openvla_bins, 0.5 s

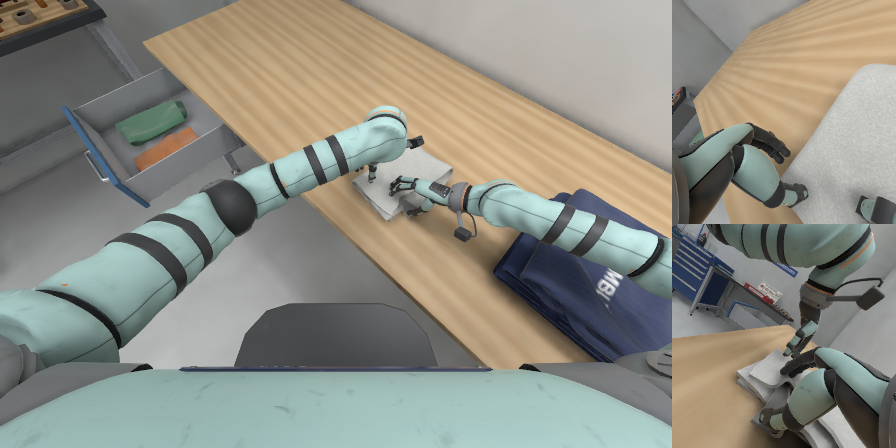R 165 -50 601, -42 32 85, -65 -75 -4, 55, tips 13 13 104, 18 76 105, 3 85 105. L 74 -130 622, 14 55 82, 45 71 -55, 39, tips 13 -13 104, 17 -65 105, 4 -65 105. Base. Head 0 57. Camera 1345, 0 -43 -90

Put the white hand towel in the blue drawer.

128 128 128 128 128 128 185 128 128 128 128 128 128 128 128 128 128 134 140 128 128 128 124 128 128 128 128 128 128 128 128 128 128 128 128 128 128
